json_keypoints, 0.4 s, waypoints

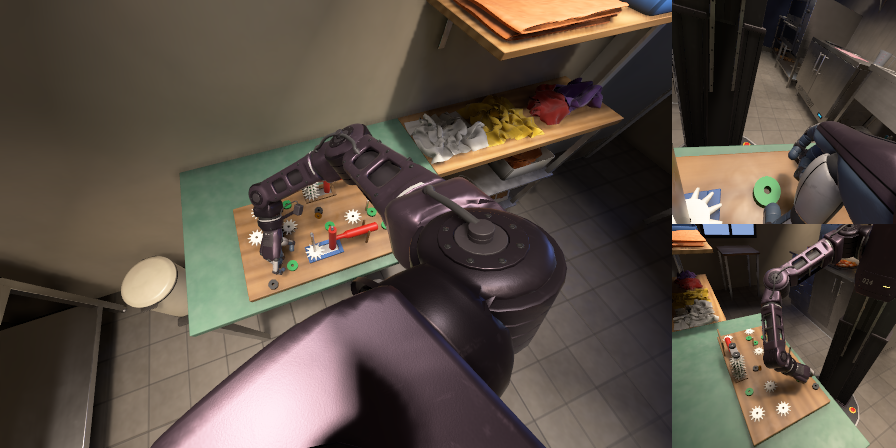R 366 -87 62, -29 -19 -94, -55 84 0, 32, tips 12 8 92, 13 70 92, 5 36 62, -8 34 55, -18 33 50. Base. Head -39 62. Camera 102 -43 710, 37 -30 -88, -64 -77 0
{"arm": {"points": [400.7, -64.1, 174.5, 380.0, -108.7, 61.9, 351.3, -64.8, 62.0], "thumb": [12.4, 8.1, 91.7], "index": [12.5, 70.1, 92.0], "middle": [5.1, 36.3, 62.2], "ring": [-8.0, 34.2, 55.5], "little": [-17.8, 32.6, 49.9]}, "base": [0.0, 0.0, 0.000], "head": [-0.688, 1.075]}

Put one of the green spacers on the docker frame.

{"arm": {"points": [399.6, -61.0, 154.6, 380.2, -105.9, 41.9, 351.1, -62.1, 41.7], "thumb": [11.9, 8.5, 91.7], "index": [12.4, 70.2, 92.0], "middle": [5.1, 36.3, 61.7], "ring": [-8.0, 34.3, 55.1], "little": [-17.8, 32.6, 49.7]}, "base": [-0.1, 0.1, 0.000]}
